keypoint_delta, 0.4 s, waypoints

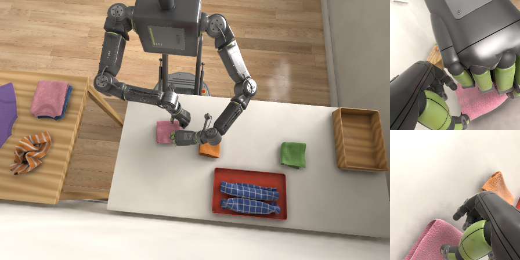R -86 1068 365, -38 90 -20, 92 38 -3, 29, tips 15 16 125, 15 77 125, 7 43 74, -10 40 66, -22 39 59. L -92 1070 282, -41 91 4, 91 42 -4, 30, tips 15 -16 124, 15 -77 126, 6 -44 74, -10 -40 66, -22 -39 59. Base. Camera 1125, 0 96 29, 100 0 0

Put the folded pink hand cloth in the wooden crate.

R445471511590536492588498491t500500500i500500500m500500500r500500499l501500499 L441467505599501489599543490t500500500i499499500m500500499r500500500l501500499 B500500500
